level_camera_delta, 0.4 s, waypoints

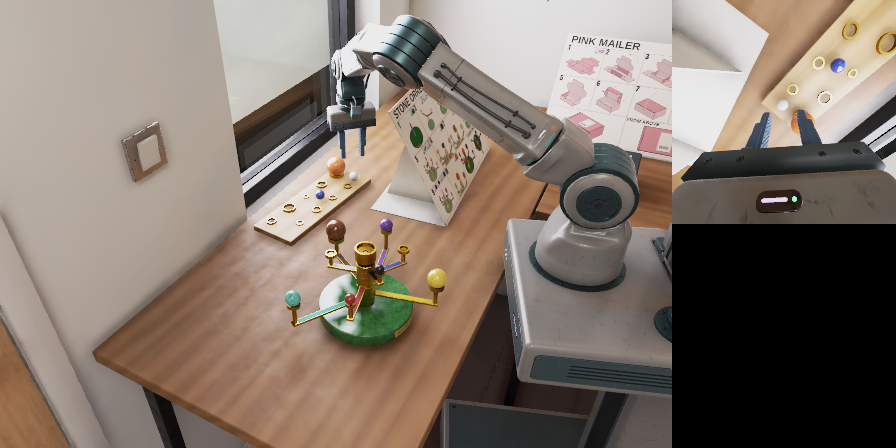R 19 654 1229, 1 100 1, -98 1 -21, 37. Base. Camera 758, -2 58 81, 100 3 0

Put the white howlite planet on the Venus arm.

R502516509499502500500 B500500500
